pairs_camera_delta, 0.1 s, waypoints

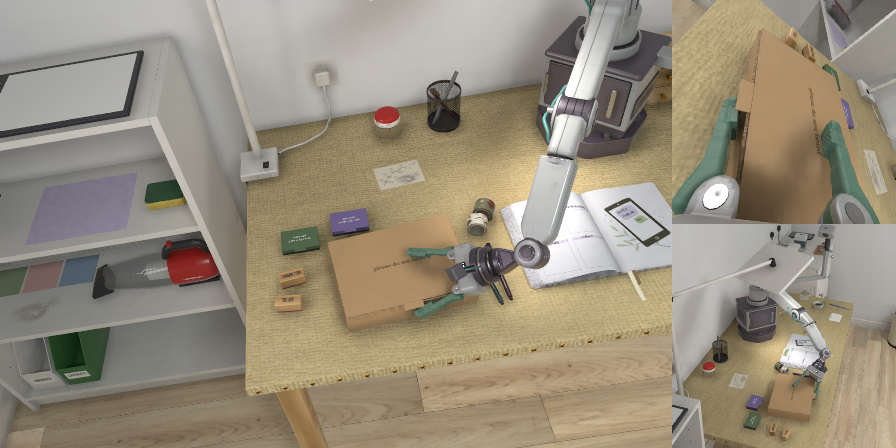R 154 109 1096, -79 27 55, -8 -93 35, 100. Camera 949, -13 -66 -74

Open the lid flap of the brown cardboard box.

position x=+0 y=+2 z=+4 rotation rx=-6.4 ry=+1.4 rz=-0.1
